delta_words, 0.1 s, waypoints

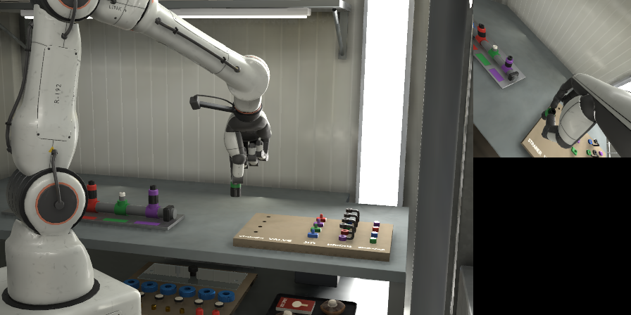R 3 339 1431, 0 100 -1, -1 1 100, 8, tips 25 46 154, 26 85 156, 9 64 89, -14 61 80, -31 60 72. Base. Camera 472, 0 19 98, 100 -1 0

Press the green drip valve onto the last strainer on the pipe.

R left 55 up 11 away 26 tipaway 0 close 8t501510496i501492496m500499501r500500500l501500501 B500500500
